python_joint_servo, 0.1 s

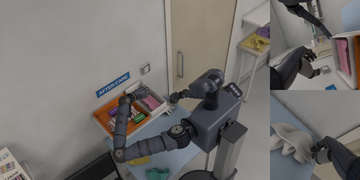R joints 30 26 -42 50 36 -24 9, 625 -279 19, 9 1 -100, 99 14 9, 1, tips 15 41 123, 21 57 125, 4 56 125, -13 53 122, -27 55 110. L joints 72 64 -55 115 123 -51 -105, 507 131 557, 71 -50 -50, 57 82 0, 38, tips 14 -21 124, 21 -74 125, 4 -74 126, -12 -74 122, -27 -76 109. Torso joints 881. Base. Camera -460 776 1763, 60 -37 -71, -63 -77 -13
right.servo_j([0.521, 0.448, -0.740, 0.875, 0.624, -0.415, 0.156])
right.gripper.move(0.001)
right.move_thumb(0.015, 0.041, 0.123)
right.move_index(0.021, 0.057, 0.125)
right.move_middle(0.004, 0.056, 0.125)
right.move_ring(-0.013, 0.053, 0.122)
right.move_little(-0.027, 0.055, 0.110)
left.servo_j([1.253, 1.114, -0.965, 2.000, 2.154, -0.890, -1.834])
left.gripper.move(0.038)
left.move_thumb(0.014, -0.021, 0.124)
left.move_index(0.021, -0.074, 0.125)
left.move_middle(0.004, -0.074, 0.126)
left.move_ring(-0.012, -0.074, 0.122)
left.move_little(-0.027, -0.076, 0.109)
torso.move(0.881)
base.move(0.000, 0.000, 0.000)

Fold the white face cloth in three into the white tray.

right.servo_j([0.518, 0.451, -0.737, 0.887, 0.618, -0.422, 0.162])
right.gripper.move(0.000)
right.move_thumb(0.016, 0.047, 0.121)
right.move_index(0.021, 0.052, 0.124)
right.move_middle(0.004, 0.054, 0.124)
right.move_ring(-0.013, 0.051, 0.122)
right.move_little(-0.027, 0.053, 0.109)
left.gripper.move(0.039)
left.move_thumb(0.015, -0.021, 0.124)
left.move_little(-0.027, -0.075, 0.109)
